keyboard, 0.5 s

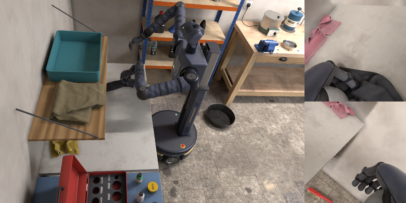R 16 1309 1834, -9 100 -2, -98 -9 -20, 55, tips 15 12 124, 21 82 125, 4 82 125, -13 82 122, -27 84 109. L -36 1368 1469, 5 100 -1, 97 -5 -22, 0, tips 16 -42 123, 22 -57 126, 4 -56 124, -12 -52 122, -27 -54 109. Base. Camera 2204, 10 73 68, 99 -13 0

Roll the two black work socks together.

L> d12 r18 s3 e2
